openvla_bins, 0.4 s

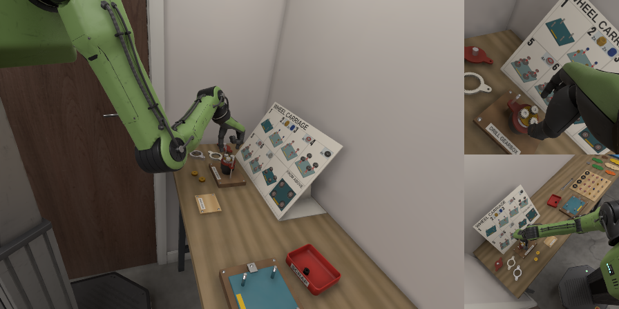R -8 -27 900, -11 88 46, 84 -17 52, 35, tips 15 12 124, 15 81 126, 7 43 74, -10 40 66. Base. Camera 533, 12 -87 -47

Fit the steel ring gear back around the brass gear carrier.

129 125 126 129 134 133 94 128 128 128 128 128 128 128 128 128 128 128 128 128 128 128
